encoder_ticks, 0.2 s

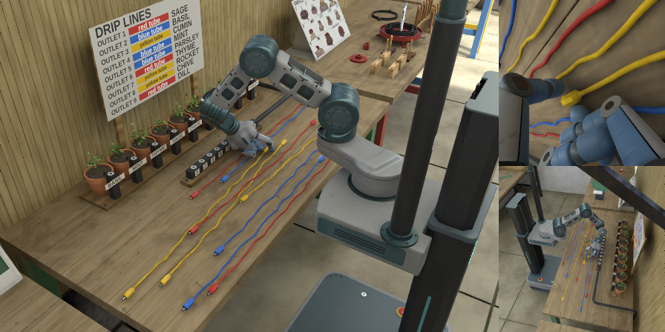R joints 20 -42 51 101 45 52 -20, 513 -114 6, -29 -59 -75, 91 7 -41, 17, tips 0 -41 158, -18 0 123, 0 -5 145, 22 0 95. Torso joints 551. Base. Camera -228 1054 916, 46 -68 -58, -83 -55 -1
2272,1569,2629,3201,2562,2639,1823,17,0,-41,158,-18,0,123,0,-5,145,22,0,95,551,0,0,2048

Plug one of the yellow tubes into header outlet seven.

2271,1571,2635,3198,2562,2637,1824,15,0,-41,158,-24,0,114,0,-7,143,24,0,98,551,0,0,2048
